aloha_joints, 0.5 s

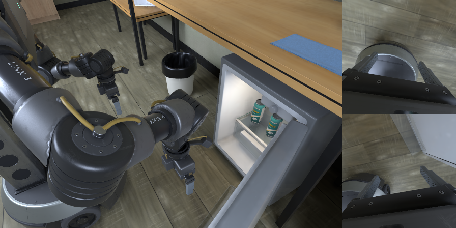R joints 43 66 -67 98 -70 -20 115, 388 -480 456, 0 0 -100, 0 -100 0, 110. L joints 4 -7 -48 104 -4 -113 52, 315 -34 457, 0 0 -100, 0 -100 0, 110. Torso joints 460. Camera 229 -809 1061, 30 67 -68, 88 -47 -7
[0.077, -0.123, -0.839, 1.822, -0.064, -1.966, 0.904, 1.00, 0.743, 1.154, -1.178, 1.716, -1.227, -0.356, 2.006, 1.00, 0.460]

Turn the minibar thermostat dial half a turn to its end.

[0.077, -0.124, -0.839, 1.835, -0.063, -1.979, 0.903, 1.00, 0.751, 1.160, -1.179, 1.730, -1.237, -0.354, 2.018, 1.00, 0.408]
